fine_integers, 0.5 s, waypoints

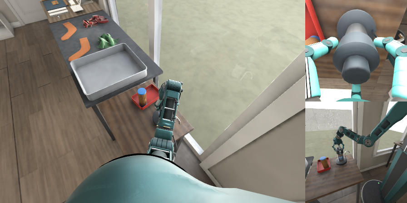R 544 -205 165, 0 1 -100, -99 13 0, 81, tips 0 -48 152, 41 24 153, -44 25 153. Base. Head -14 55. Camera 100 -18 875, 56 -14 -82, -24 -97 0
54362,-20492,16548,-20616,23610,68,8051,0,-4835,15239,4073,2352,15264,-4354,2514,15275,0,0,0,-2427,9597

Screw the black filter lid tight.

54405,-20348,16487,-26906,16212,36,8545,0,-5033,15244,4312,2474,15267,-4477,2569,15281,23,1,-12,-2465,9597
